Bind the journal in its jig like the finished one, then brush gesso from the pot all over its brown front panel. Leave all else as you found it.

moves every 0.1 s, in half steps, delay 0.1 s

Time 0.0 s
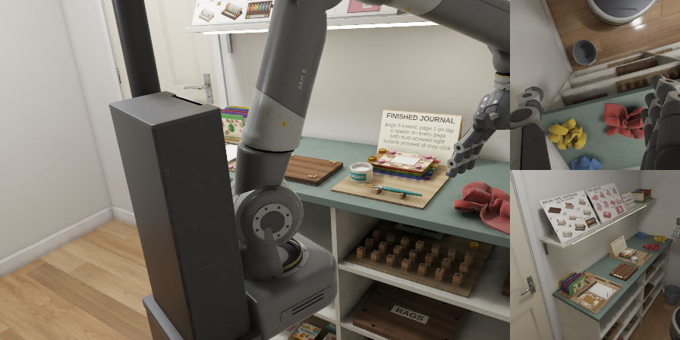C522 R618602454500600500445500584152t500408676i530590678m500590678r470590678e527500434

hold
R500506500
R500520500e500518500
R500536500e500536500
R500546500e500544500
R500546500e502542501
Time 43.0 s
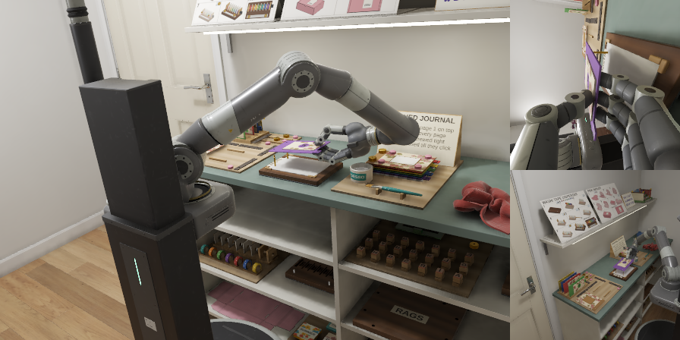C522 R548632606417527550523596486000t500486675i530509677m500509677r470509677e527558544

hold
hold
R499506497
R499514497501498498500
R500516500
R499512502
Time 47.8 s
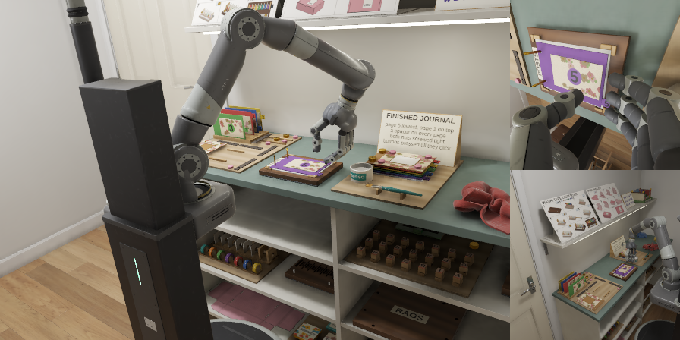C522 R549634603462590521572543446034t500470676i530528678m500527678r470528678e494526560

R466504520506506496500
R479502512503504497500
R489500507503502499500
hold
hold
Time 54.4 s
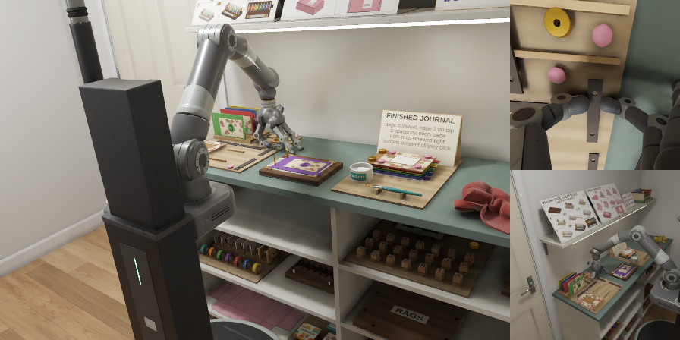C522 R507654680500600500580500440013t500480657i530613666m500516659r470614666e472537601

R500494500i500493504r500492505
R499486502
R500480500t500503499i500494503m500496499r500493504
R501474496i500494503
R502464488499500497500
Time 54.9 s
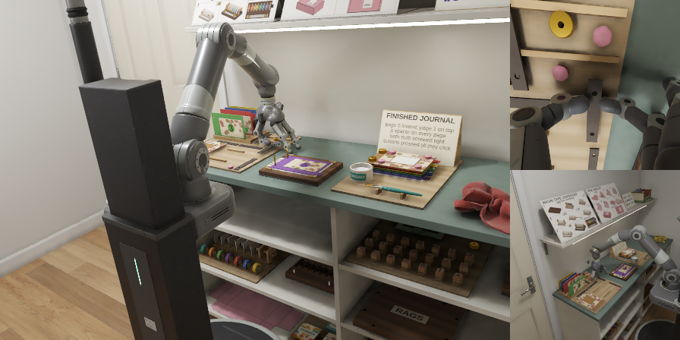C522 R507651680500600500580500440013t500480658i530604672m500516660r470603672e472536600

R504454476497500497500
R509452456496502494500
R515458439494502494500
R519468428494500494500
R522476419493500491500
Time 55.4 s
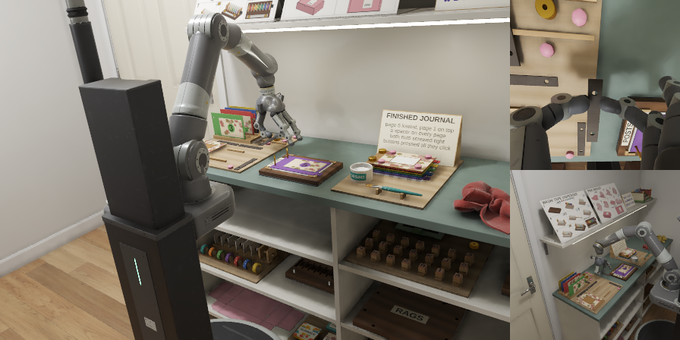C522 R509639669505600497580494440013t500480658i530600673m500516660r470601673e468528592

R521488408491502490500
R521496403491502490500
R521500408491502490500
R521500416493502491500
R515500438494500494500
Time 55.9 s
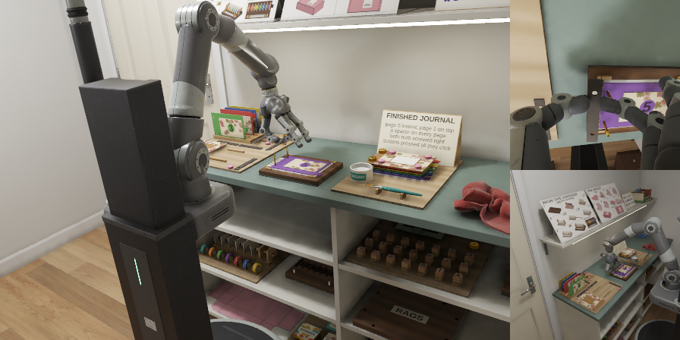C522 R516637643514599490578483439013t500480658i530600673m500516660r470601673e463520578

R510500459495500496500m500495498r500498501
R506500477
R502500488
R501500496498500499500
hold
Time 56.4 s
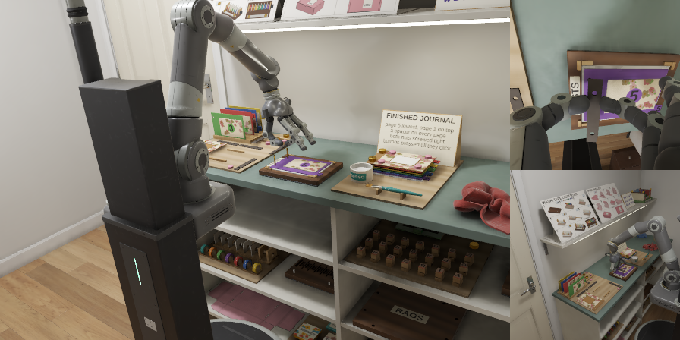C522 R518637635516598488577480440013t500480658i530600673m500516660r470600674e461517573

hold
hold
R502506501
R502512501
R500516500
R500516500
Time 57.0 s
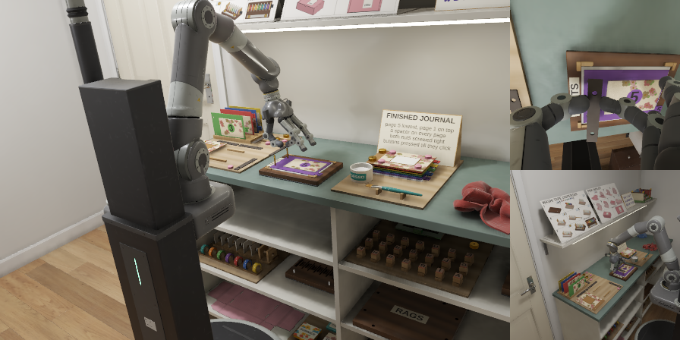C522 R518638635516598487577479440013t500480658i530600673m500516660r470600674e461518574

R500516500
R500518500
R498522499
R498526499
R500528500
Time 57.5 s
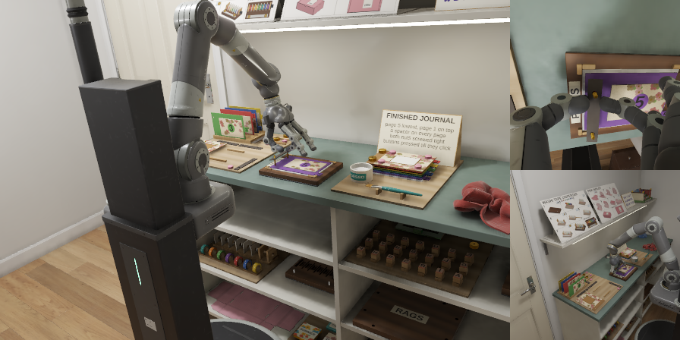C522 R518644635516598487577479440013t500480658i530600673m500516660r470600674e462519577

R500526500
R500514500
R500504500
hold
hold
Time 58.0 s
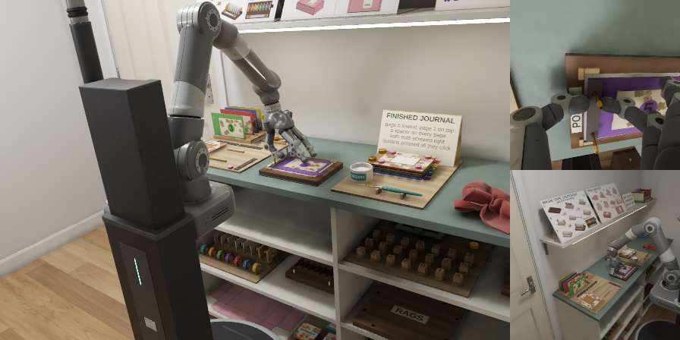C522 R518649635516598487577479440013t500480658i530600673m500516660r470600674e464520579

Rt500502499m500497499
Rt500499500m500499500
Rt500498500m500502500
Rt500497500m500503500
Rt500494500i500506497m500507500r500506497
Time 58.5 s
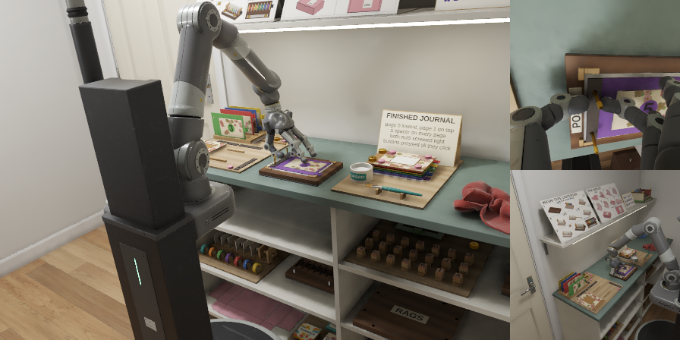C522 R518649635516598487577479440014t500479658i530600673m500517660r470600674e464520579

Ri500514492m500506500r500515491
Rt500497500i500516490r500516490
Ri500515489r500515489
Ri500511491r500511491
Rr500508494
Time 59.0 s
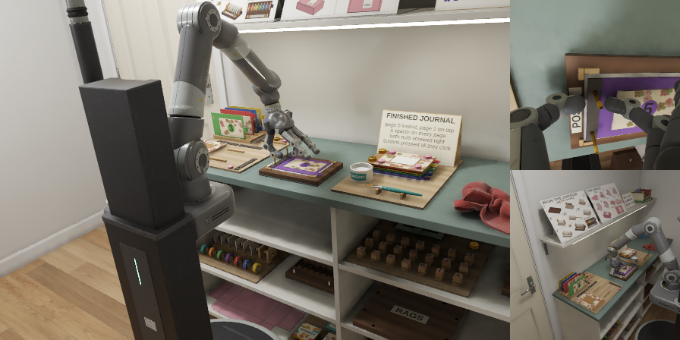C522 R518649635516598487577479440025t500474658i530618662m500523660r470618662e464520579

R500492500i500504497
R501478498503500503500i500502498r500502498
R503470499507500511500i500501499r500501499
R503470497513500517500
R503474499516500520500
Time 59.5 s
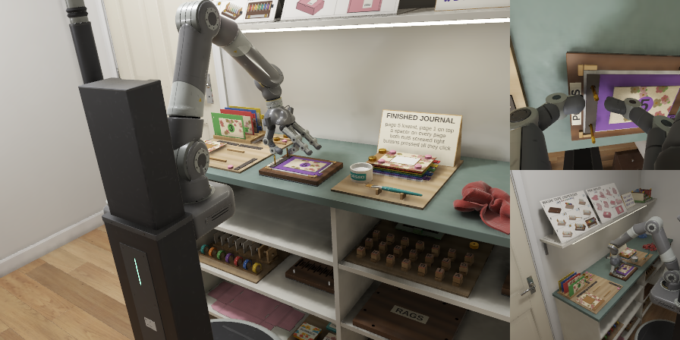C522 R518644635511599491578486439026t500474658i530624657m500523660r470624657e464519576

R503478497515502518500
R503486499509500511500
R500494500
hold
hold
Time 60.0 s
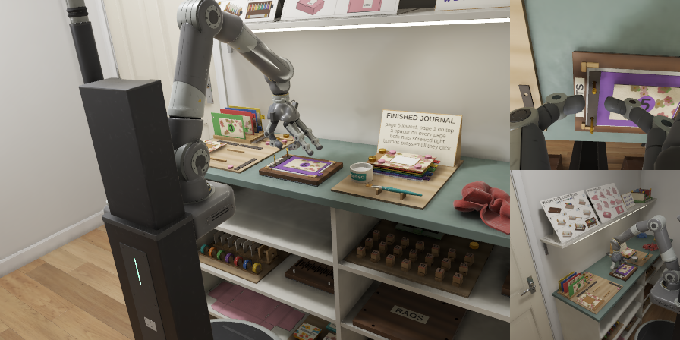C522 R518640635500600500579500439026t500474658i530624657m500523660r470625657e465517571

hold
Rt500498503i500499501m500503502r500498502
Rt500484514i500491508m500517513r500490508
Rt500462521i500479515m500541520r500479515
Rt500446516i500471518m500551515r500473517
Rt500449504i500475513m500543504r500476513
Rt500469498m500524499
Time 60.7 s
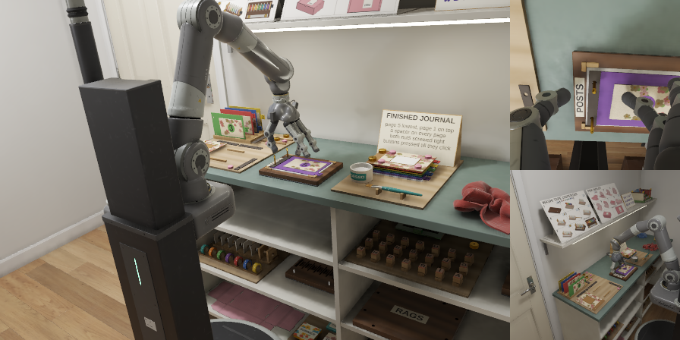C522 R518640635500600499579499439098t500441679i530605671m500562680r470606671e465517571

Rt500484496m500515497
Ri500498501
Rm500504499
R499496508504496501500t500507500i500490501m500491500r500490501
R497490520507488505500t500511499i500487500m500488500r500487500
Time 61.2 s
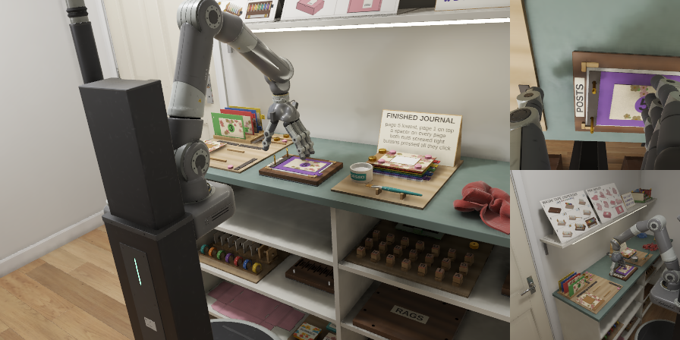C522 R518640635500600499579499439152t500408676i530591678m500590678r470591678e465517571

R496484537510478508500t500511500i500489500m500489500r500488500
R494478555513468511500t500508499i500490499m500490499r500489499
R492472567519462513500t500507500i500489500m500489500r500488500
R492468573523458512500t500507500i500488500m500489500r500488500
R493466576524456510500t500507499i500488500m500488500r500488500
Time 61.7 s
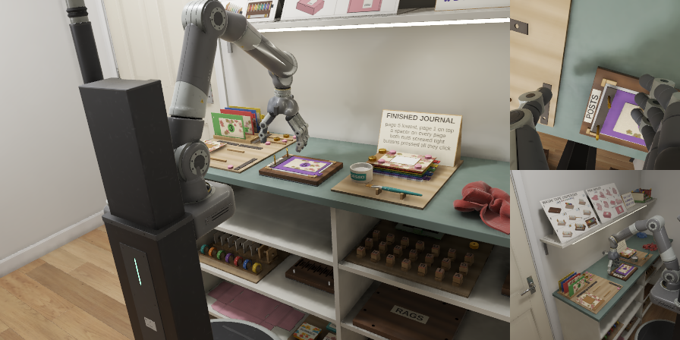C522 R517635647491599510591512460126t500422676i530572678m500571678r470571678e469519572

R492468578526456509500t500507499i500488500m500488500r500488500
R490468577528456510500t500508499i500488500m500488500r500488500
R491468575529456508500t500509500i500488500m500488500r500488500e542520508
R492470578532458505500t500510500i500488500m500488500r500488500
R492470578533460503500t500511500i500488500m500488500r500488500
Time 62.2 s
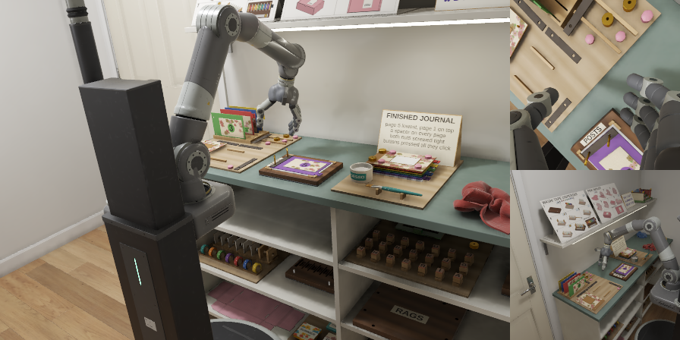C522 R513625669475593526597524507097t500433676i530553678m500553678r470553678e479524576

R490472577534460501500t500511500i500488500m500488500r500488500
R490478577535462502500t500511500i500488500m500488500r500488500
R492484578538464500500t500511500i500488500m500488500r500488500
R492488578537466498500t500512500i500488500m500488500r500488500
R491492575535468497500t500512500i500488500m500488500r500488500
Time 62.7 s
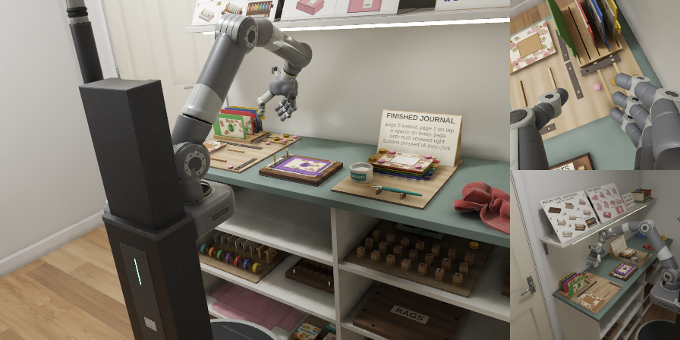C522 R511618691460582542585516549064t500448676i530535678m500535678r470535678e490532581

R492498573535470497500t500512500i500488500m500488500r500488500
R492504565533476497500t500512500i500488500m500487500r500488500
R489506557527482497500t500512500i500494500m500494500r500495500
R481506548520488496500t500512500i500494500m500494500r500494500
R474510538513492498500t500512500
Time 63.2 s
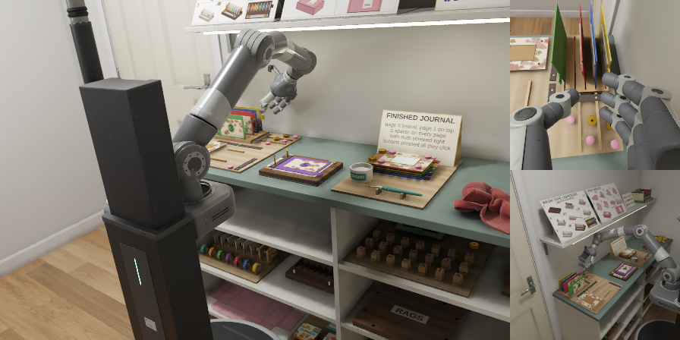C522 R508617710450569552569496572029t500465676i530518678m500518678r470518678e500544588

R474512527t500512500r500497500
R478512522t500503500
R482506515t500503499i500498499m500498499r500498499
R489504507t500504500i500500499m500500499r500500499
Rt500505500r500501500
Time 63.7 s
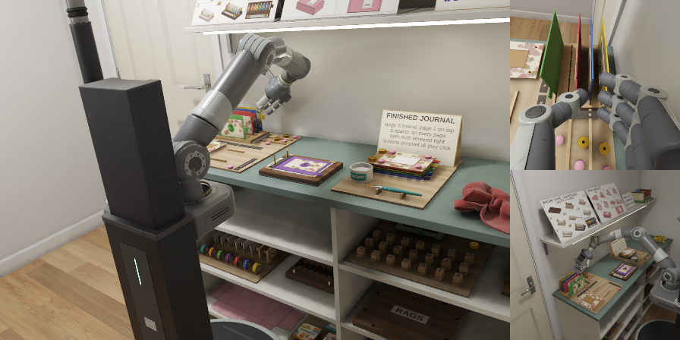C522 R501620718448566554566491574014t500477676i530514678m500514678r470514678e500548592

R500500500t500505500i500501500m500501500r500501500
Rt500501499i500499500m500499500r500499500
Rt500503499i500498500m500498500r500497500
Rt500501499i500501500m500501500r500500501
R494504506t500504499i500500499m500499500r500499500
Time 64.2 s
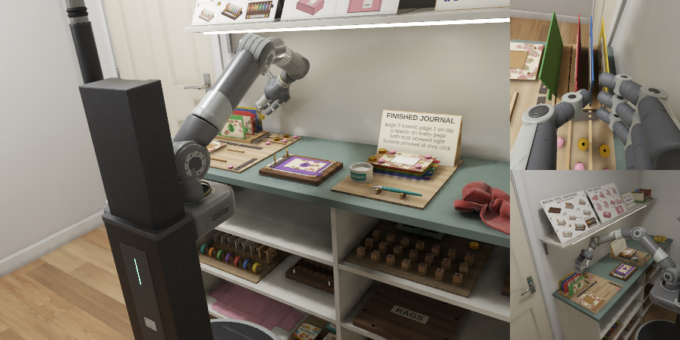C522 R501620718449566554567491574008t500482675i530514677m500514678r470514678e500548592

R482508515t500504499i500499500
R474512521i500499500r500499499
R474512521
R477510517t500498502i500501501m500502501r500502501
R483506513r500502501
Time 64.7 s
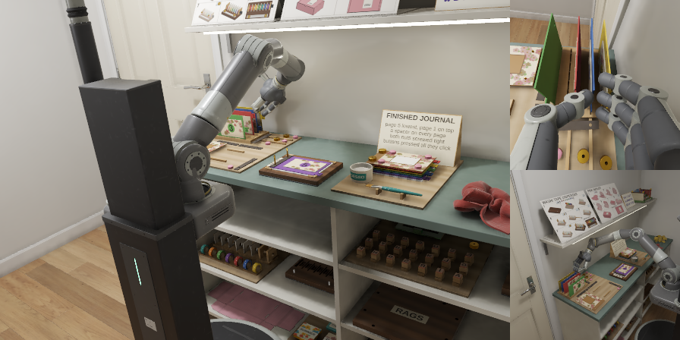C522 R496623722448566554566491574004t500486674i530513677m500513677r470512677e499549595

R491504507
R495502502t500498501
hold
Rt500497501
Rt500496501
hold
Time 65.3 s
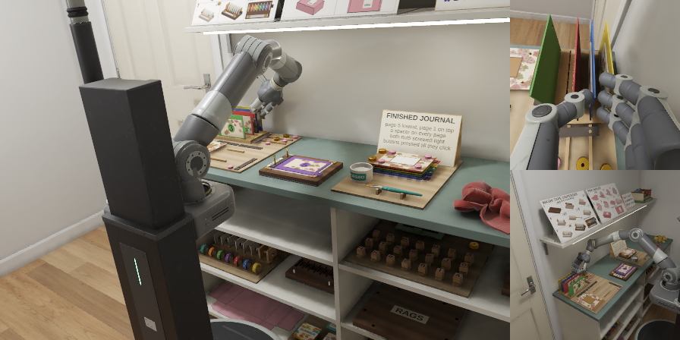C522 R494624724449566554567491574006t500485675i530514678m500515678r470514678e498550597

Rt500504501i500495500m500494500r500495500
hold
Ri500495500m500494500r500494500
Rt500501499i500499499m500498499r500499499
Rt500503498i500499499m500497498r500499499
Rt500506497i500498499m500495498r500499499
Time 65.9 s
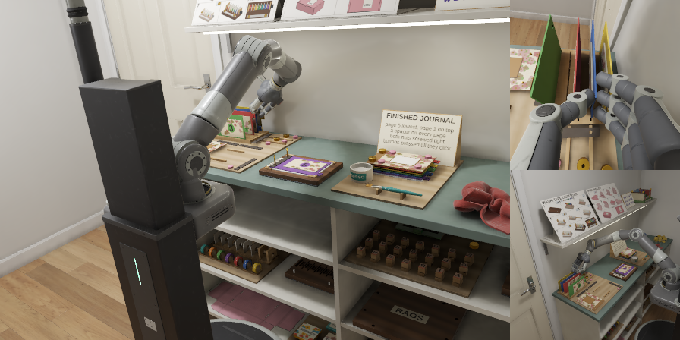C522 R494624724448566554566491574000t500488676i530509678m500511679r470509678e498550597

Rt500507497i500498499m500494498r500498499
R500498500t500505498
Rt500502499m500495498r500499500
Ri500501500r500501500
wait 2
R503484499
R506470496
R515470488
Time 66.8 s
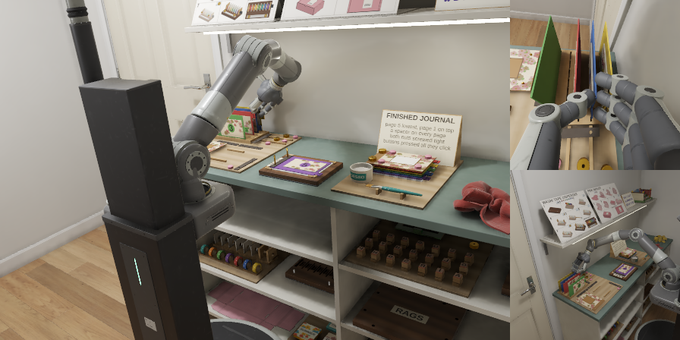C522 R494622724448566554567491574000t500489676i530509677m500511679r470508677e498549597

R524480479
R533490473
R535498472
R526506479
R514512490
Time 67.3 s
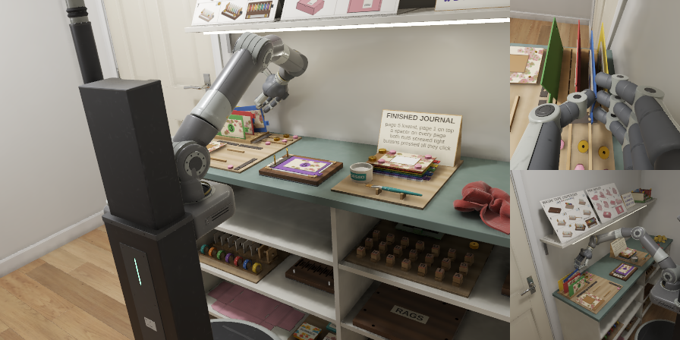C522 R501618718449566555567491574000t500489676i530509677m500511679r470508677e499547592

R506508496
hold
R500500500
hold
Rt500502500m500497499
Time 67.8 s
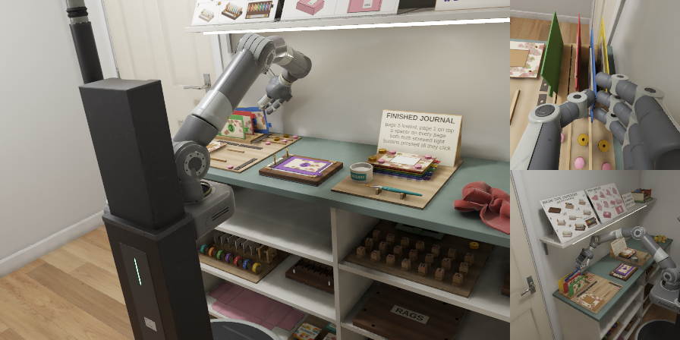C522 R503619717449566555567491574000t500489676i530509677m500511679r470508677e501547592

Rt500501500m500499500
Rt500499500i500501500m500501500r500501500
Rt500498500i500503500m500502500r500503500
Rt500496499i500504500m500503499r500504500
Rt500495499i500505500m500504499r500505500
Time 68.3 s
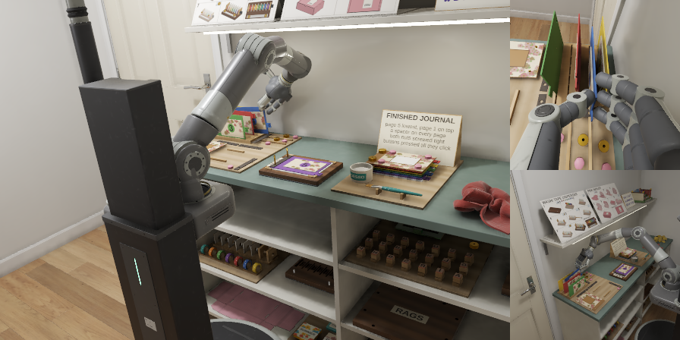C522 R503619717449566554567491574002t500488676i530510677m500513679r470509677e501547592

Rt500493500i500506501m500506500r500507501
Ri500505501m500504500
Ri500504501r500504501
hold
R500502500502500501500t500499500
